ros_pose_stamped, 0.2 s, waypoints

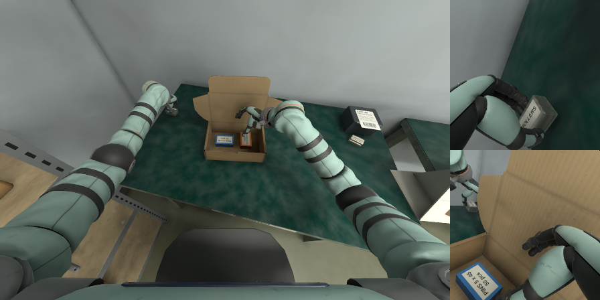R 543 -61 912, 4 47 -88, 96 22 16, 71, tips 12 -2 105, 18 81 106, 3 81 106. L 724 270 827, 10 32 -94, -95 31 1, 28, tips 13 -18 104, 18 -59 106, 4 -60 105. Base. Head 0 49. Camera 143 0 1345, 55 0 -84, 0 -100 0
right_pose: {position: {x: 0.5433, y: -0.0614, z: 0.9125}, orientation: {x: -0.588, y: -0.771, z: -0.206, w: 0.133}}
right_gripper: {position: 0.0708}
right_thumb: {thumb_x: 0.0124, thumb_y: -0.0024, thumb_z: 0.1047}
right_index: {index_x: 0.0180, index_y: 0.0807, index_z: 0.1056}
right_middle: {middle_x: 0.0030, middle_y: 0.0811, middle_z: 0.1058}
left_pose: {position: {x: 0.7239, y: 0.2702, z: 0.8266}, orientation: {x: -0.579, y: 0.798, z: 0.102, w: 0.136}}
left_gripper: {position: 0.0283}
left_thumb: {thumb_x: 0.0126, thumb_y: -0.0185, thumb_z: 0.1042}
left_index: {index_x: 0.0177, index_y: -0.0588, index_z: 0.1057}
left_middle: {middle_x: 0.0035, middle_y: -0.0599, middle_z: 0.1046}
base: {forward: 0.0000, left: 0.0000, turn_left: 0.000}
head: {pan: 0.001, tilt: 0.849}

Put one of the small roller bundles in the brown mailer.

right_pose: {position: {x: 0.5390, y: -0.0859, z: 0.9229}, orientation: {x: -0.542, y: -0.814, z: -0.185, w: 0.098}}
right_gripper: {position: 0.0705}
right_thumb: {thumb_x: 0.0124, thumb_y: -0.0025, thumb_z: 0.1047}
right_index: {index_x: 0.0181, index_y: 0.0807, index_z: 0.1056}
right_middle: {middle_x: 0.0030, middle_y: 0.0803, middle_z: 0.1058}
left_pose: {position: {x: 0.6996, y: 0.2717, z: 0.8597}, orientation: {x: -0.531, y: 0.831, z: 0.093, w: 0.138}}
left_gripper: {position: 0.0137}
left_thumb: {thumb_x: 0.0135, thumb_y: -0.0324, thumb_z: 0.1007}
left_index: {index_x: 0.0171, index_y: -0.0450, index_z: 0.1024}
left_middle: {middle_x: 0.0036, middle_y: -0.0564, middle_z: 0.1038}
base: {forward: 0.0000, left: -0.0001, turn_left: 0.000}
head: {pan: -0.004, tilt: 0.848}
